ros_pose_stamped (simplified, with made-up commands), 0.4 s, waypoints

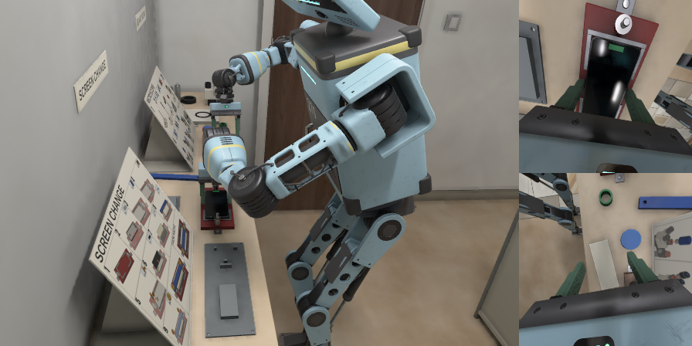R 333 -360 883, -3 35 -94, 99 12 1, 76. L 383 -38 804, 0 0 -100, -100 2 0, 73. Base. Camera 437 1093 1518, -14 -87 -48, -99 13 6
right_pose: {position: {x: 0.3333, y: -0.3604, z: 0.8835}, orientation: {x: -0.653, y: -0.737, z: -0.120, w: 0.129}}
right_gripper: {position: 0.0756}
left_pose: {position: {x: 0.3834, y: -0.0380, z: 0.8037}, orientation: {x: -0.701, y: 0.713, z: 0.001, w: 0.002}}
left_gripper: {position: 0.0733}
base: {forward: 0.0000, left: 0.0000, turn_left: 0.000}

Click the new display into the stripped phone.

left_pose: {position: {x: 0.3840, y: -0.0345, z: 0.8077}, orientation: {x: -0.701, y: 0.713, z: 0.001, w: 0.002}}
left_gripper: {position: 0.0823}
base: {forward: 0.0000, left: -0.0001, turn_left: 0.000}
